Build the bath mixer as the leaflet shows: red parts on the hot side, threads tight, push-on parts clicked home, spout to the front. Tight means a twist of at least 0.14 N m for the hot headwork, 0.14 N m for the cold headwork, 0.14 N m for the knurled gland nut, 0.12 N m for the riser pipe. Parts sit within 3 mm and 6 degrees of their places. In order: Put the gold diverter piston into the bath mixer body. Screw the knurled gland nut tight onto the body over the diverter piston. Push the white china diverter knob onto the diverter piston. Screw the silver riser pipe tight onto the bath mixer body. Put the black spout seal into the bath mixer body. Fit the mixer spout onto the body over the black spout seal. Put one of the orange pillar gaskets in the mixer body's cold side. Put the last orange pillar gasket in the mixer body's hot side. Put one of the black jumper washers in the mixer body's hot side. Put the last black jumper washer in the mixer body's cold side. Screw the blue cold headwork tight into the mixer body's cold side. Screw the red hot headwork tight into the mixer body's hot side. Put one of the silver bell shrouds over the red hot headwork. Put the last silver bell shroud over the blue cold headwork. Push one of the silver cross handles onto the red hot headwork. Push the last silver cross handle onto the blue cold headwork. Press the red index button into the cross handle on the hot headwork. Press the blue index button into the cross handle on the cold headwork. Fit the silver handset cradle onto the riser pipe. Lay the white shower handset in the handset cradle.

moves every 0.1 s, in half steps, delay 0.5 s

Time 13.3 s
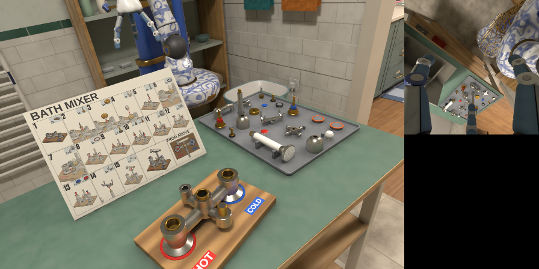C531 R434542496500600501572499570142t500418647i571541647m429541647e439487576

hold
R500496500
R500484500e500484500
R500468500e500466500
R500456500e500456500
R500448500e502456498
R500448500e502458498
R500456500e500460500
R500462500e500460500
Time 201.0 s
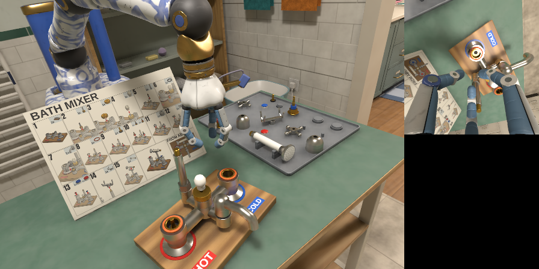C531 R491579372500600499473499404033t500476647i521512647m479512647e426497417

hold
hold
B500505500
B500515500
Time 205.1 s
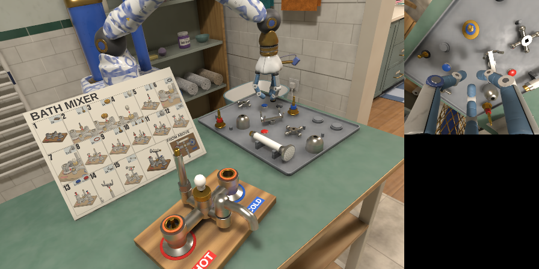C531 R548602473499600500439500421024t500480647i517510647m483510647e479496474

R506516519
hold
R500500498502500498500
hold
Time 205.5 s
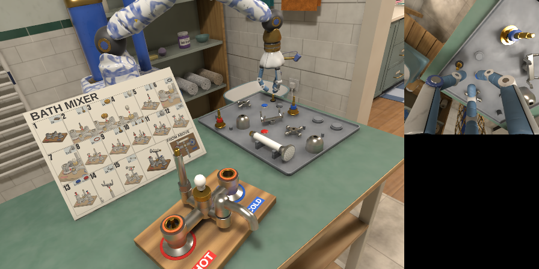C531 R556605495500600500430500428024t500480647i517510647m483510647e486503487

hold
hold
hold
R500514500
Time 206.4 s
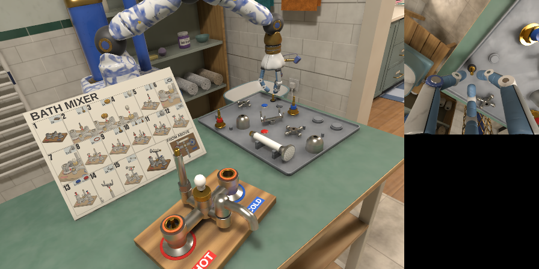C531 R558609501500600500428500430024t500480647i517510647m483510647e488507491

hold
Rt500503500i497499500m503499500
Rt500505500i495498500m504498500
Rt500505500m505497500
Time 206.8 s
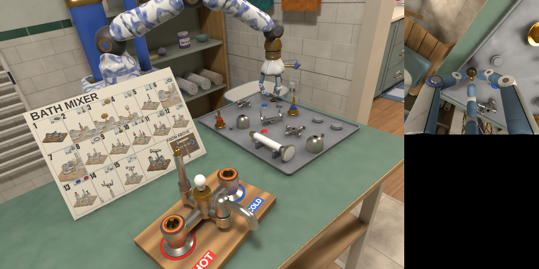C531 R558615501499600500428499430024t500480647i517510647m483510647e489511490

Rt500505500i495497500m505497500
Rt500505500i495497500m505497500
Rt500505500i495497500m505497500
Rt500505500i495497500m505497500
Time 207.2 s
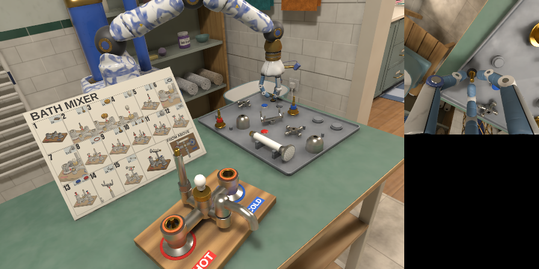C531 R558616501499600500428499430022t500481647i516509647m484509647e489512490

Ri499499500m505497500
Rt500502499i498498499m502499499
Rt500505497i493495495m505497496
R500498500
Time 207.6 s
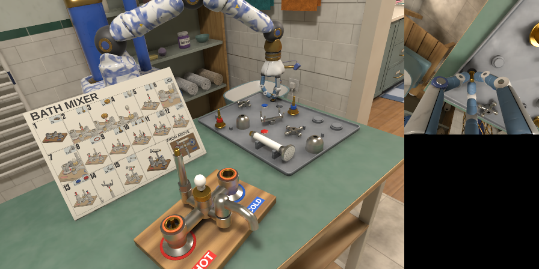C531 R558616501499600500428499430009t500488647i511506647m489506647e489512490

R500484500t500504498i494496497m504497497
R500470498m504498498
R500468498
R500470500
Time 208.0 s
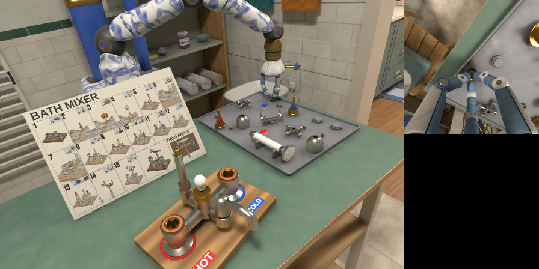C531 R558616501499600500428499430005t500490647i510506648m492505648e489512490

hold
R498494500
R500498500
hold
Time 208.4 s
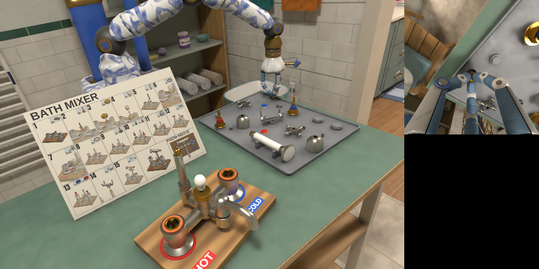C531 R558612501499600500428499430004t500490647i509506647m492505647e489510490

R497498496t500505497i493495496m506497497
R492486481500504500500t500507496i491494494m509496495
R484472461500508500500i490493494
R469470431500516500500
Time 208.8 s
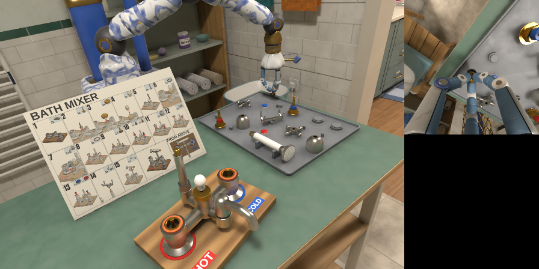C531 R558609501499600500428499430004t500490647i509506647m492505647e488507490

R459476409500520500500t500507497
R454480395498522500500t500508496m509495495
R456484395498524500500t500509496i489492493m510495494
R456484395498524500500t500508496i490493494m509495495
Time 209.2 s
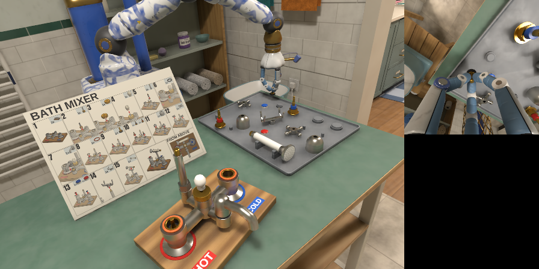C531 R557607498499600500427499432004t500490646i508506647m492504646e487506489

R454484395498524500500t500507497i491493495m508496496e467474450
R454484395500524500500e467478450
R453484393500524500500e468482456
R454486397498524500500
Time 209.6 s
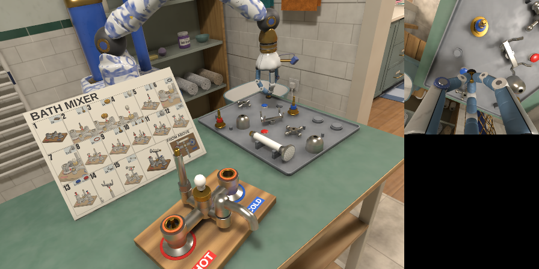C531 R548602479500600499418499443003t500490646i508505647m492504646e481496481

R454484395498524500500
R453484393498524500500
R454484395498524500500
R454484395498524500500
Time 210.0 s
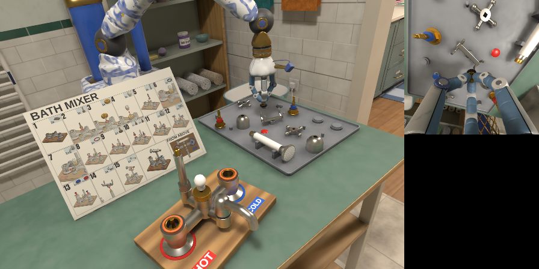C531 R538598456500600499409500460003t500490647i508505647m492504646e473490470

R454486397498522500500
R453486393498524500500
R454484395500524498500e474510454
R453484393498524498500e474512452
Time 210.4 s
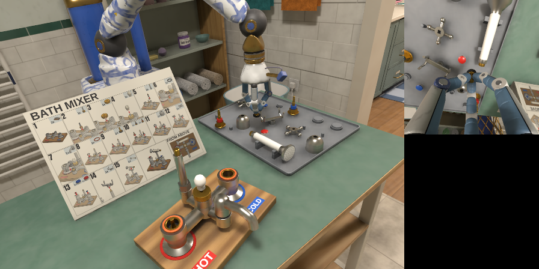C531 R528595433500600498403500477003t500490647i508505647m492504646e467487462

R453484393498524498500
R456486397498524498500
R454486397498524498500
R454490397500524498500t500508496i490492493
